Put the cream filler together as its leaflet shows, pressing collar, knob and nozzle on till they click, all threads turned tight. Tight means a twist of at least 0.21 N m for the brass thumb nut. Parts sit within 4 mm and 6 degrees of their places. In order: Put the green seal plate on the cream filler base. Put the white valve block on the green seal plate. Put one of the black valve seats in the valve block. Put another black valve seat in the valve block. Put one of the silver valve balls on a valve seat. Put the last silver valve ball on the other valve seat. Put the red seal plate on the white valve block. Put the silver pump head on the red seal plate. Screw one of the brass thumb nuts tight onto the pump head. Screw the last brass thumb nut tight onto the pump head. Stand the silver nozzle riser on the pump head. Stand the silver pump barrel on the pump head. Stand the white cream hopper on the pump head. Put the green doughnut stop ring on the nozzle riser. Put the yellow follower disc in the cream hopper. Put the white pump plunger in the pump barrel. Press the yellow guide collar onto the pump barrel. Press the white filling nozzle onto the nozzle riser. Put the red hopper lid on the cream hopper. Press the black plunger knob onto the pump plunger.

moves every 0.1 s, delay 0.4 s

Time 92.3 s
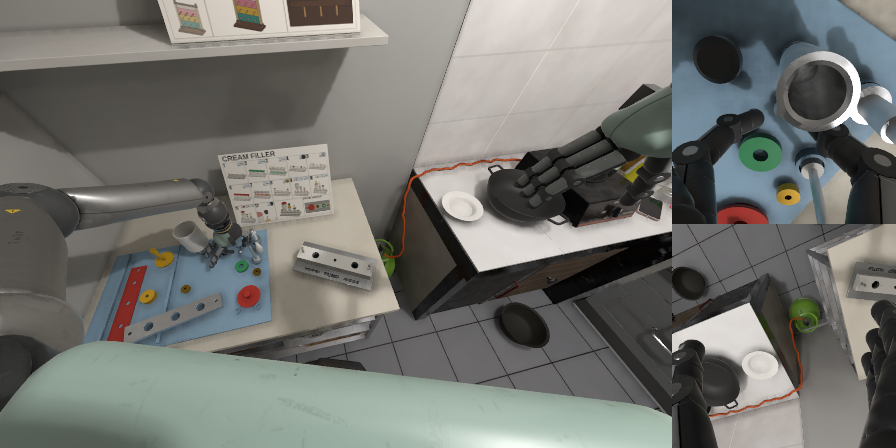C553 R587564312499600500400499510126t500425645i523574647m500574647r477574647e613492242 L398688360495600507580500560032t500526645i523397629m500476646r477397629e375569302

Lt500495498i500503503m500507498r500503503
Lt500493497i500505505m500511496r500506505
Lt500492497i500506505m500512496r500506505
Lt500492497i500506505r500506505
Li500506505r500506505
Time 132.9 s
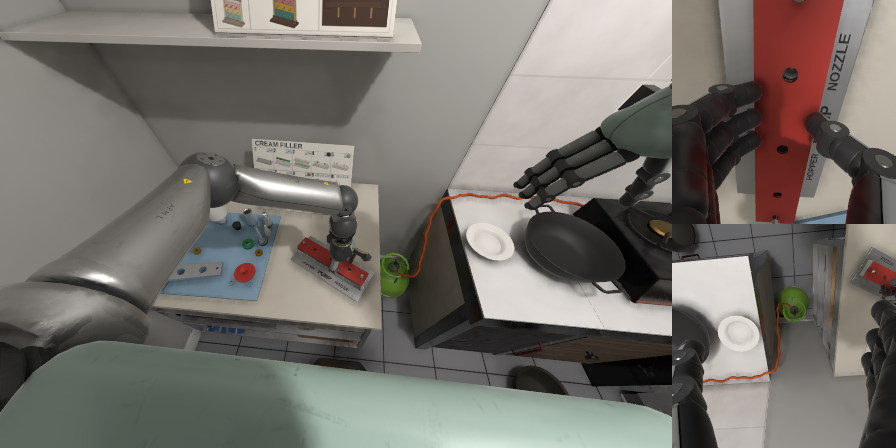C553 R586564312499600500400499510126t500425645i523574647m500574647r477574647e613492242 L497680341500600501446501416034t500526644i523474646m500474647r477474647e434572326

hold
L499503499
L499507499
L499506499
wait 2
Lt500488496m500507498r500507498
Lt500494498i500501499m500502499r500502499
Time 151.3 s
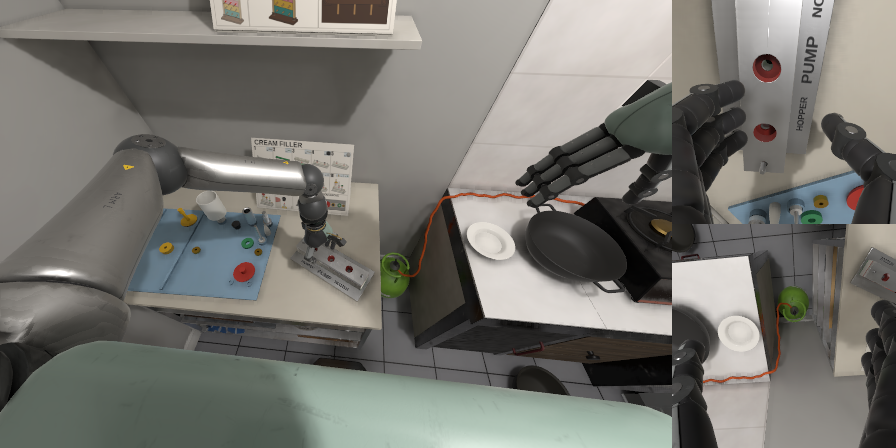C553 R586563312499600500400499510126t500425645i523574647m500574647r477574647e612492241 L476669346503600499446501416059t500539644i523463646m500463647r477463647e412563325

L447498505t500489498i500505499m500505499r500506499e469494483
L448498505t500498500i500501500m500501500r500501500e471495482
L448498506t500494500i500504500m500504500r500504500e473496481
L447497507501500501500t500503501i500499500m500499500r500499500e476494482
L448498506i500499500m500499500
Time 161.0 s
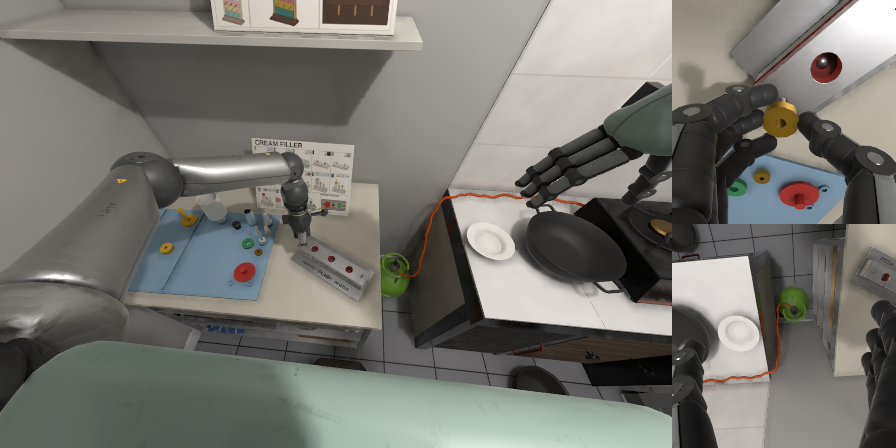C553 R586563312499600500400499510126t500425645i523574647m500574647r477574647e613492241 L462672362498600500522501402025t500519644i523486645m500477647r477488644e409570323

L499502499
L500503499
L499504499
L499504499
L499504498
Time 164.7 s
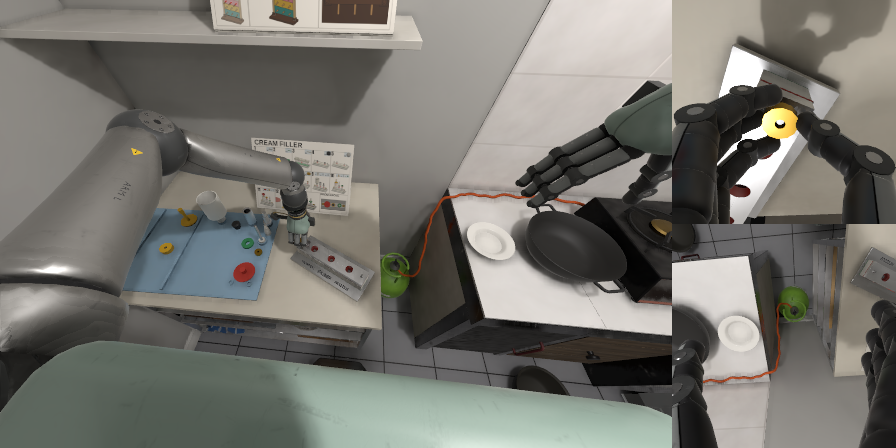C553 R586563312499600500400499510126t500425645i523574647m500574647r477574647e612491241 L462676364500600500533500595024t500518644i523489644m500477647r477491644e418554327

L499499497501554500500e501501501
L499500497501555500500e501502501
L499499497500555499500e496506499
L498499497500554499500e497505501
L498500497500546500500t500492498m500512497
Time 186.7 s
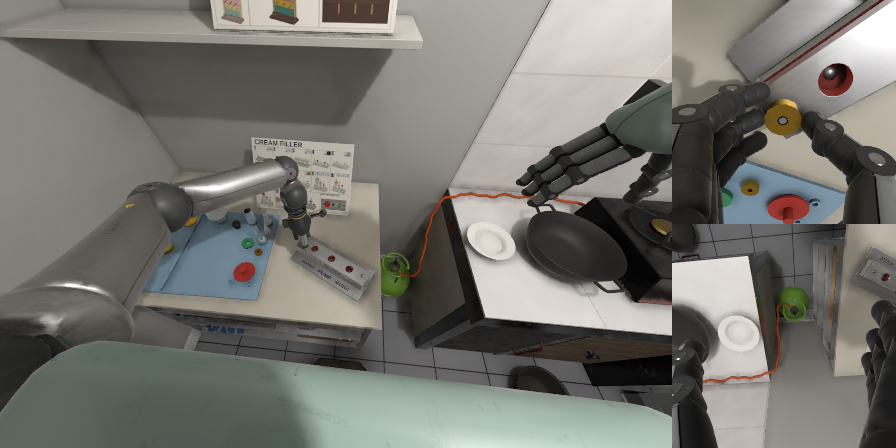C553 R586562312499600500400499510126t500425645i523574647m500574647r477574647e612491241 L462677362500600499531499405027t500522646i523481647m500478647r477480646e408583318

L499499501500558499500t500492498i500501500r500501500
L499499501500560499500t500493498
L499499500500559500500t500493498i500499501r500499501
L499499499500558500500t500494498m500506498e506485506
L500499499500558500500t500495499m500506499r500499501
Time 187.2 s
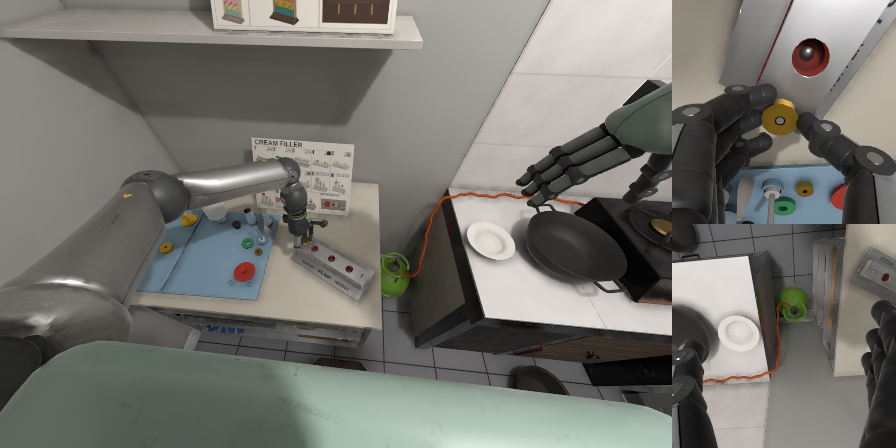C553 R586563312499600500400499510126t500425645i523574647m500574647r477574647e612491241 L462677362499600500469500405025t500519644i523486645m500477647r477484645e409578321

L500499499500557500500t500497499i500498500m500505499r500499500
L500499499500557500500r500498500
L499499499499558500500t500498499
L499499498499559500500
L499499498500559500500t500496499m500507498
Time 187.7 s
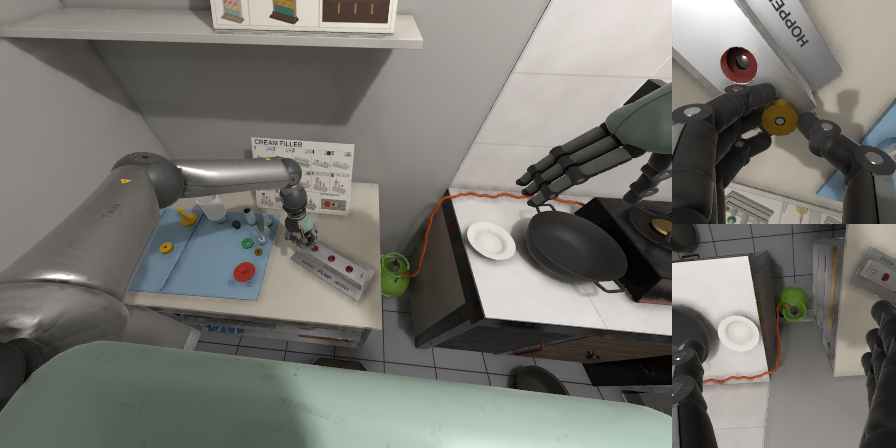C553 R587562312499600500400499510126t500425645i523574647m500574647r477574647e612491241 L461677363500600500403500475026t500519645i523485646m500476647r477483646e410570323

L499499498500559500500t500494498i500501500r500501500
L500499500500559500500t500493498m500507498r500502500
L500499499500559499500e512485505
L501499499500559499500
L501499498500559500500t500494498m500506499
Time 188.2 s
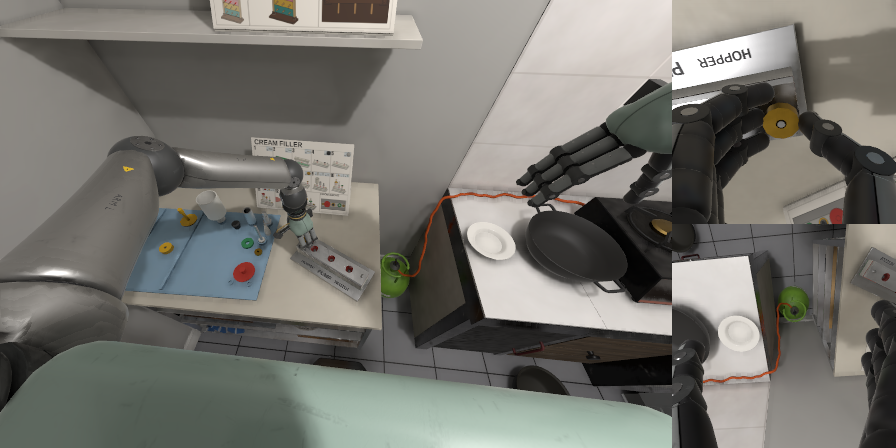C553 R586562312499600500400499510126t500425645i523574647m500574647r477574647e612491241 L461677363500600500443500582026t500520645i523483646m500477647r477481646e412564325

L500499497500558500500t500495498m500505499r500499500
Re499499502 L500499497500556500500t500495499i500499500e509491502
L500499497500557499500t500496499e505496501
L500499496500557499500t500495499e501500501
L498499497500556500500e501502501
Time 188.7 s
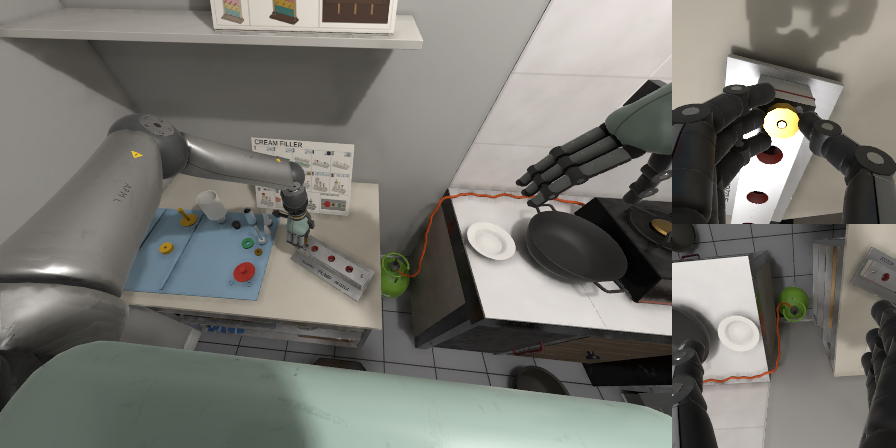C553 R586563312499600500400499510126t500425645i523574647m500574647r477574647e612491241 L462677363500600500548500588025t500520645i523484646m500478647r477483646e418555326

L498500497500556500500e501503500
L498500497500556500500e503499501
L498499498500557500500m500504499
L498499499500549500500
L499499501500527499500t500496498m500503499r500499500
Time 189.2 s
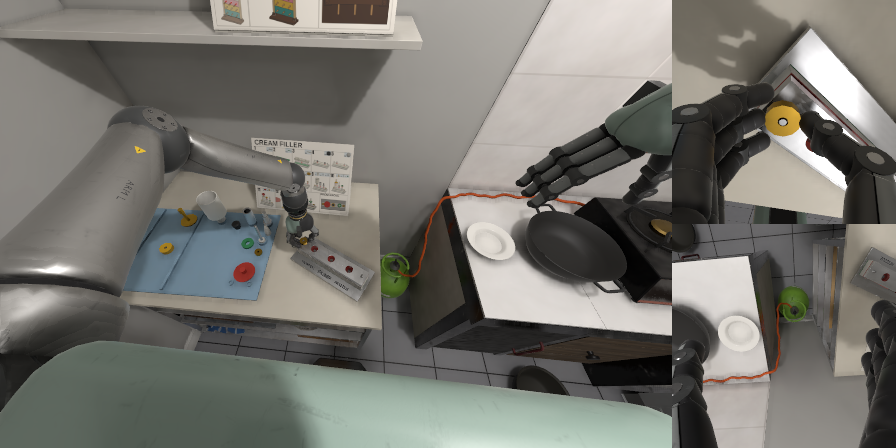C553 R586563312499600500400499510126t500425645i523574647m500574647r477574647e612491241 L462677363500600500600500499026t500521646i523483646m500478647r477482646e420553327

L498499500500507500500
L499499500t500496499
Lt500494498m500504499r500501500
Lt500496499m500503499r500501500
Lt500499500m500501500r500501500e497506500
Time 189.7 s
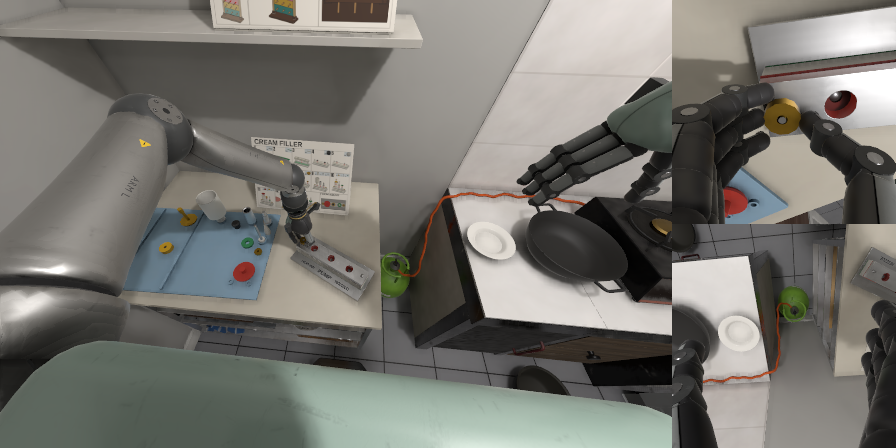C553 R586562312499600500400499510126t500425645i523574647m500574647r477574647e612491241 L462677362500600499571500429026t500521645i523483646m500478647r477482646e423549327

Lt500501500m500499500r500499500
Li500499500r500498500
Lt500501500i500498500m500499500r500497500
Lt500501500i500498500m500498500
Lt500504499i500495500m500495500r500495500
Lt500507499i500492500m500495500r500494500
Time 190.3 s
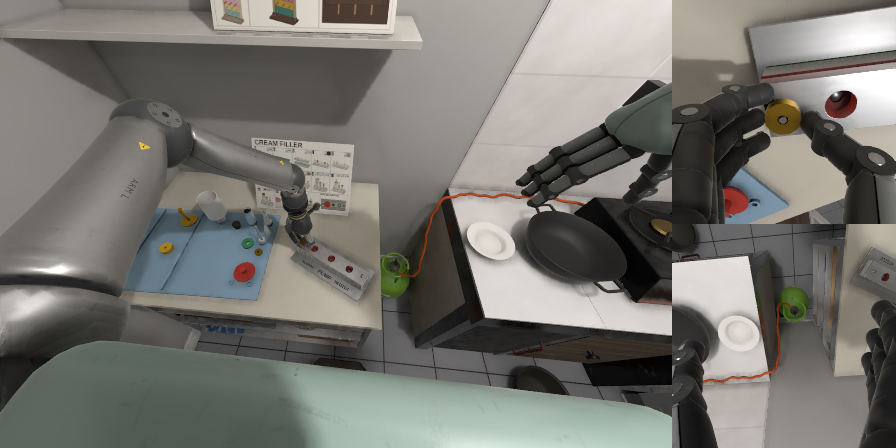C553 R586563312499600500400499510126t500425645i523574647m500574647r477574647e612491241 L462677363500600500571500430028t500523646i523483646m500477647r477482646e422550327

Lt500505500i500493501m500497500
Lt500503500i500495501r500497501
Lm500501500r500498501
Le498504501
L500499499500491500500e492513499
L499499499500469500500
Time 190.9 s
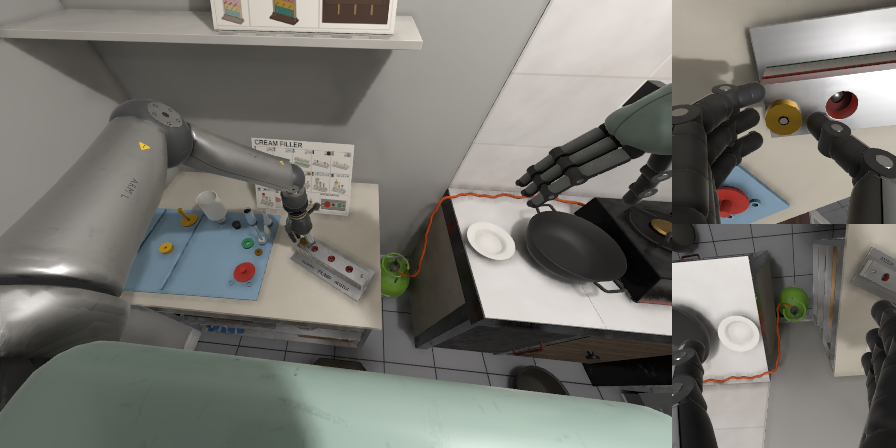C553 R586563312499600500400499510126t500425645i523574647m500574647r477574647e612491241 L462677363500600500571500430039t500528645i523476646m500472647r477475646e422550327

L499499499500450500500
L499499500501443500500
L499500500501443501500
L499499500500443501500
L500499500500442500500
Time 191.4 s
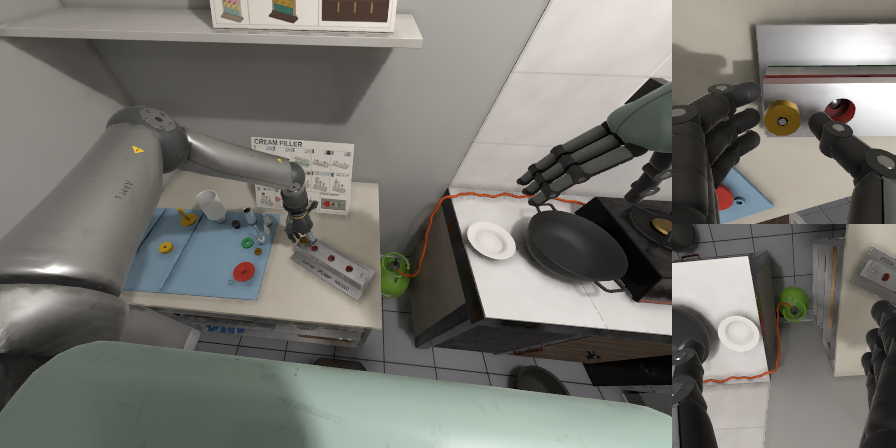C553 R586562312499600500400499510126t500425645i523574647m500574647r477574647e612491241 L462676363500600500584500446039t500529645i523474647m500473647r477473647e418553327

L499499500500443500500
L499500500500443500500
L499500500500442500500
L499499499500442500500
L498499499500441500500e498510497
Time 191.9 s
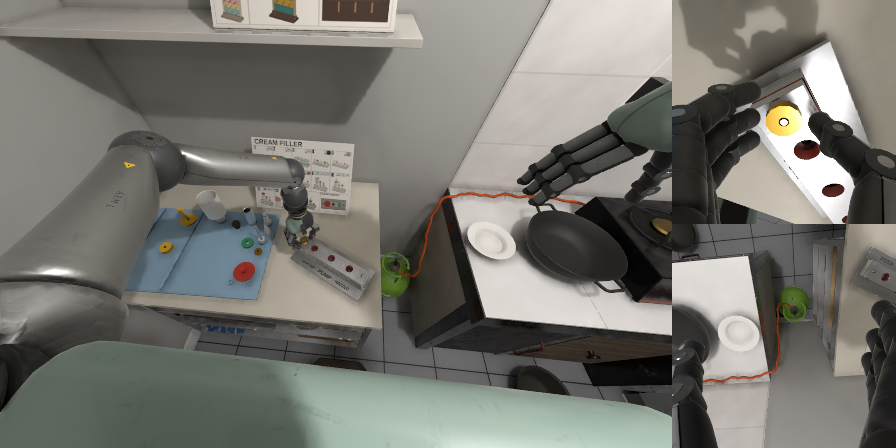C553 R586562312499600500400499510126t500425645i523574647m500574647r477574647e612491241 L462676363500600500586500550039t500529645i523474647m500473647r477473647e413562325

L498499499499443500500
L498499499499443500500
L498500499500443500500
L499499498500441500500
L499499498500441500500
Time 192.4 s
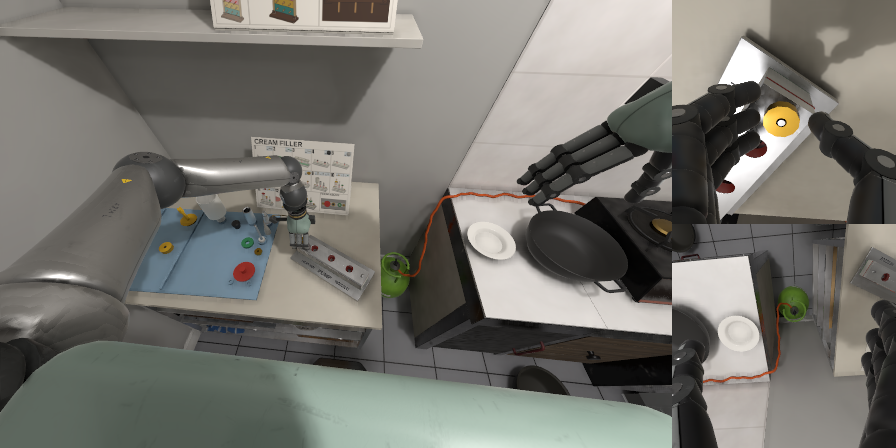C553 R587562312499600500400499510126t500425645i523574647m500574647r477574647e612491241 L462677363500600499495501600039t500529645i523474647m500473647r477473647e410570323

L499500498500443500500
L499500498500451499500t500497500i500503500m500503500r500503500e497508496
L498501498500474498500t500493500i500506500m500507500r500507500
L498501499500492497500t500490500i500509500m500510500r500510500
L498501499500499498500t500489500i500511500m500500499r500511500
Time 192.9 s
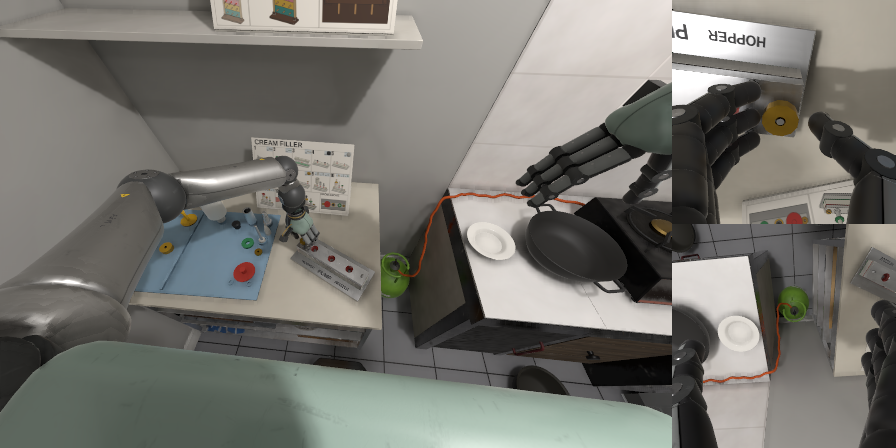C553 R586563312499600500400499510126t500425645i523574647m500574647r477574647e612491241 L461677363501600499409502541039t500529645i523474647m500473647r477473647e408578320

L496501499t500496500i500501500m500502499r500501500
Lt500493497i500501499m500507498r500502498
L497500499t500485492i500505496m500514496r500506496
L497500499t500477487i500511495m500519494r500512495
Lt500480489
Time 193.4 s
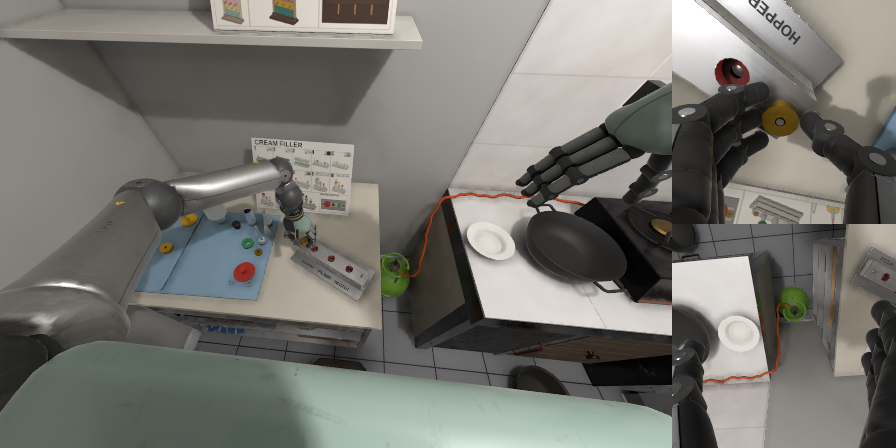C553 R586563312499600500400499510126t500425645i523574647m500574647r477574647e612491241 L461677363505600500400505496027t500521645i523482647m500476647r477482647e405581318

L498499499t500480490i500508498m500523493r500507498
Lt500482491m500525493r500504499
Lm500526493
Lt500483492m500527492r500502500
L499499499500504501500
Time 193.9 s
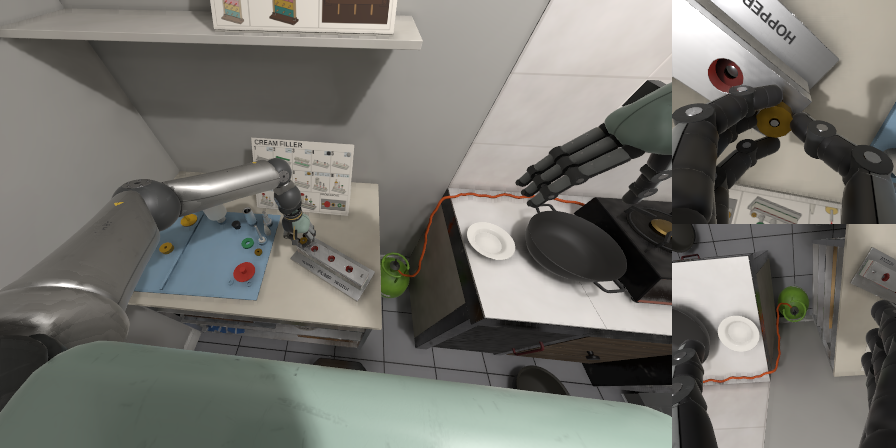C553 R586563312499600500400499510126t500425645i523574647m500574647r477574647e612491241 L460678363505600500400505497023t500514642i523491642m500473647r477492642e404581318

L499499500500513501500
L500499500500520500500t500482492i500501500m500528492r500501500
L500499500500522500500
L500499500500523500500
L500499500500523501500t500481491i500502500m500530491r500501500
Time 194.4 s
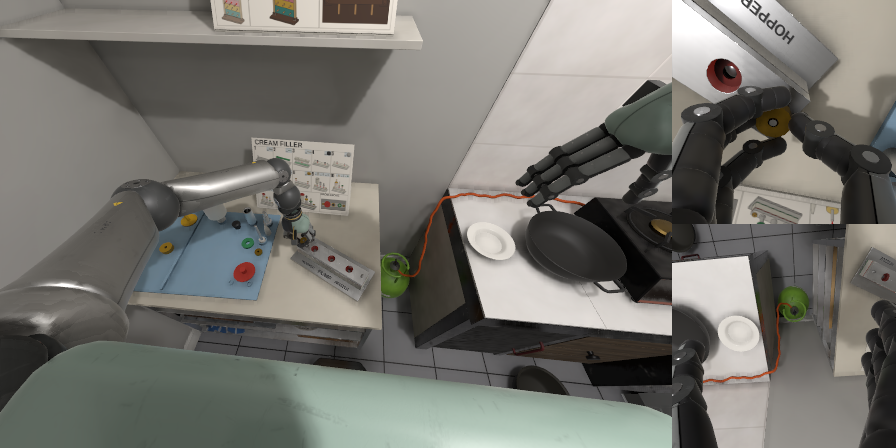C553 R586563312499600500400499510126t500425645i523574647m500574647r477574647e612491241 L460678363505600500400505499023t500513642i523496641m500472647r477497642e404581318

L500499500500523501500
L500500500500524500500
L500500500501521500500
L500500499501515500500i500501500m500531490r500502500
L500500499500510501500
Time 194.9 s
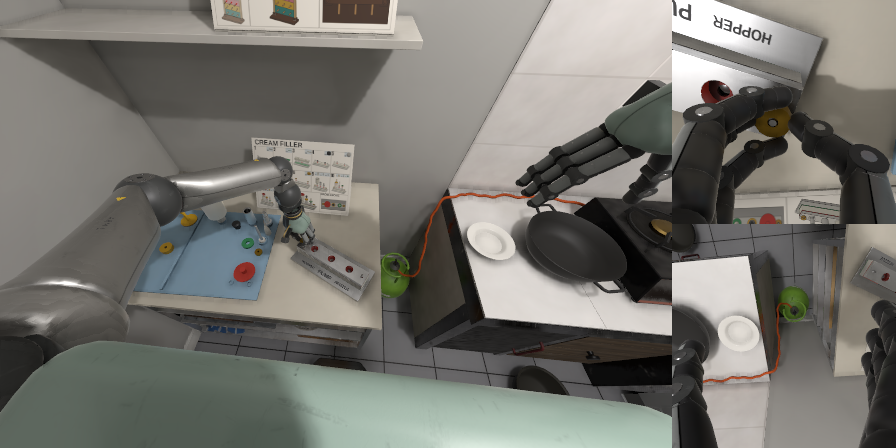C553 R587563312499600500400499510126t500425645i523574647m500574647r477574647e613491241 L460678364505600498408505538023t500512643i523497641m500472648r477498642e406578319

L500500499500508501500
L499500499500508500500
L499500499500508500500t500482491r500499500
L499500499501508501500
L500500499501508501500t500483492i500499500m500530490
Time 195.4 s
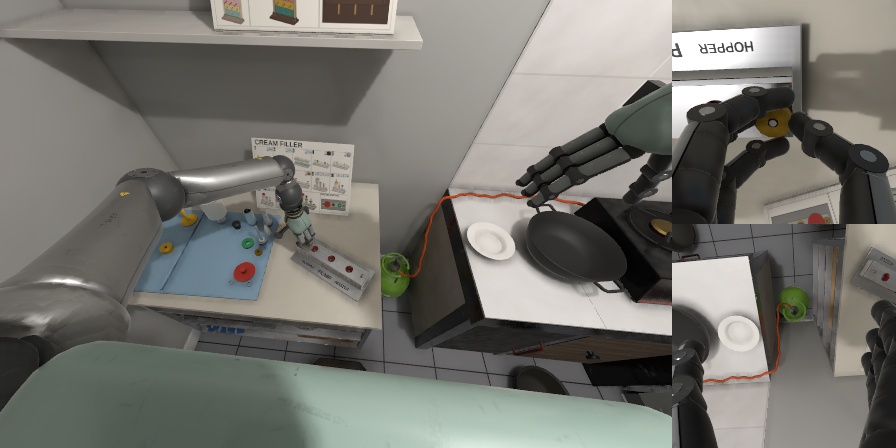C553 R587563312499600500400499510126t500425645i523574647m500574647r477574647e612491241 L461678364504600497425505566023t500512643i523498641m500472648r477499642e408576321

L500500499500509500500
L500500499500509500500t500484492
L500500499501508500500t500483492
L500500499501508500500
L500500499500511501500
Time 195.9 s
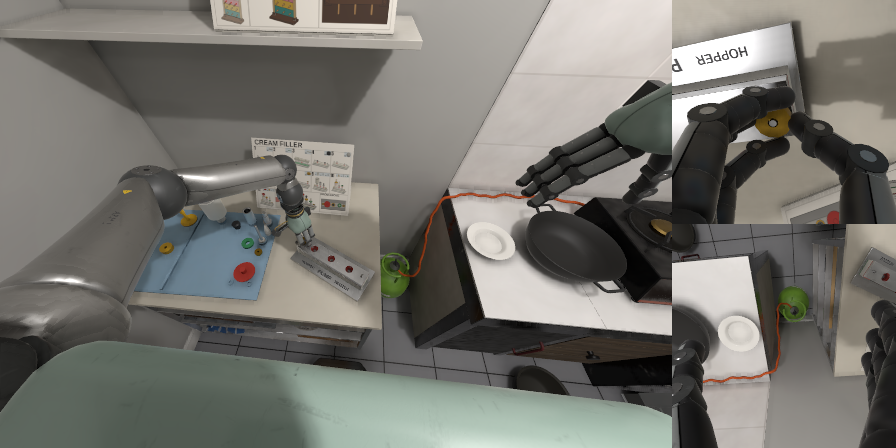C553 R586563312499600500400499510126t500425645i523574647m500574647r477574647e612491241 L460678364503600496435505576023t500512643i523499641m500472648r477499642e409576321

L500500499500517501500
L499499499500496499500
hold
L499499499501495500500
hold
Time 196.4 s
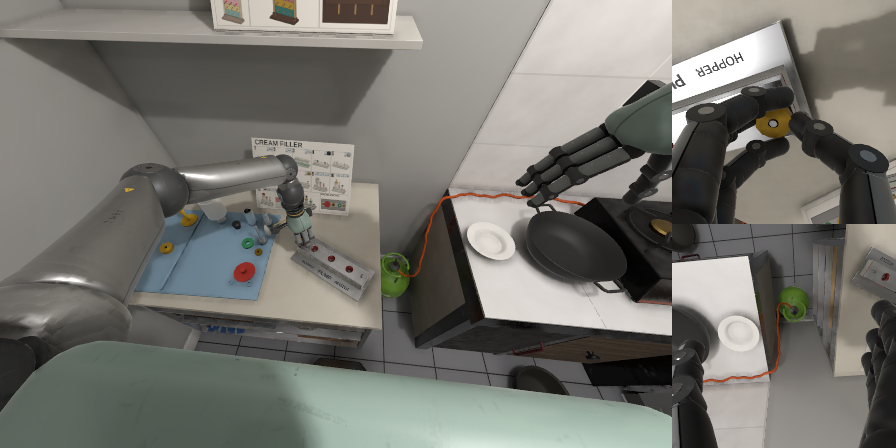C553 R587563312499600500400499510126t500425645i523574647m500574647r477574647e612491241 L461678365503600495448505585023t500513643i523498641m500472648r477499642e410575322

hold
L500499499500510500500
L501499500500519500500t500484493m500530490
L501499500500522500500
L501500500501523500500
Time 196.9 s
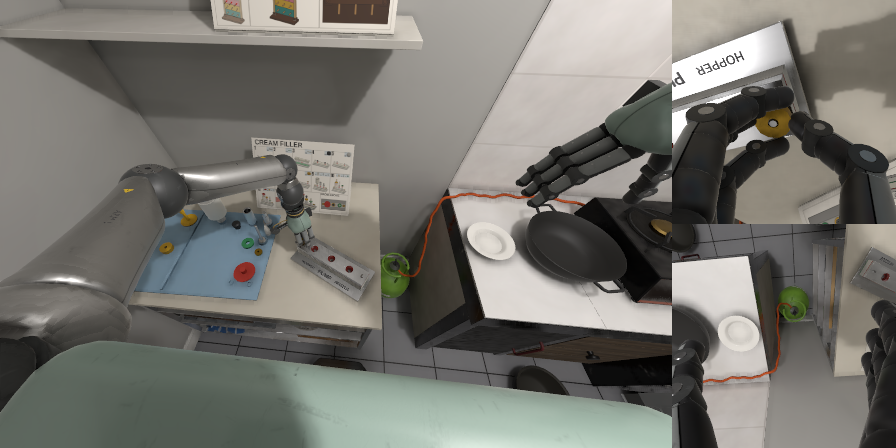C553 R587563312499600500400499510126t500425645i523574647m500574647r477574647e613491241 L461678365503600496444505583023t500513643i523498641m500472648r477499642e410575321

L501500499501523500500
L500500499500523500500
L502500500500523500500
L502500499501523500500t500485493i500499501m500530489r500497502
L502500499501522500500
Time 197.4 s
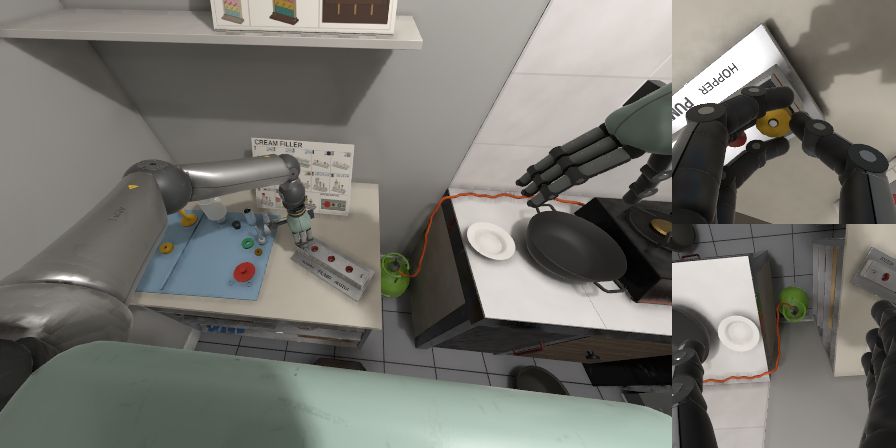C553 R586563312499600500400499510126t500425645i523574647m500574647r477574647e612491241 L461678365502600495472505596024t500513644i523498641m500472648r477499642e412573323

L501500499500521500500t500486494m500529490
L500500499500513500500m500527491
Lt500486494m500528490
L498500499m500529490
hold
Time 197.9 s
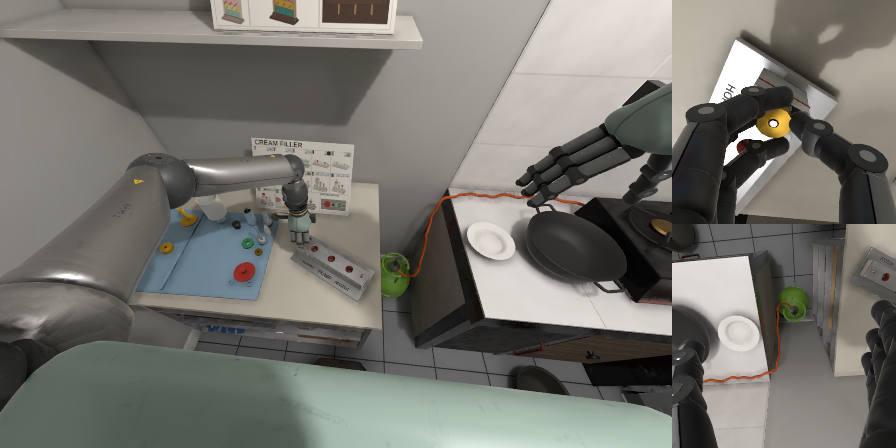C553 R586563312499600500400499510126t500425645i523574647m500574647r477574647e612491241 L462678365500600495515505599023t500513644i523497642m500473648r477498642e415571324

Lt500490496m500521494
L499499499t500497499m500508499
L499498499t500501500m500499500
L499497499i500499500r500499500
L499496499i500498500r500498500
